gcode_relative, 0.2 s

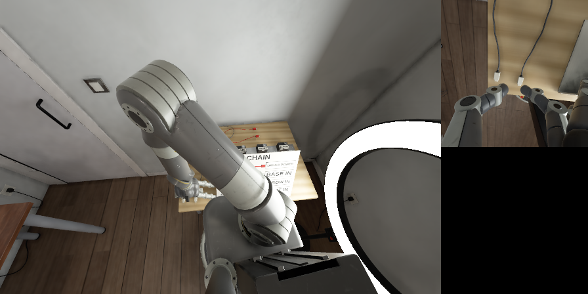R 271 254 78, 0 2 -100, -2 -100 -2, 24, tips 0 -25 175, 30 125 157, 0 22 178, -30 122 159. Base. Camera 8 144 940, 52 -10 -85, -19 -98 0

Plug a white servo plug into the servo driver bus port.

G91 G1 X-4.8 Y-3.6 Z-12.5 A-0.3 B-0.2 C-1.7 S23.7
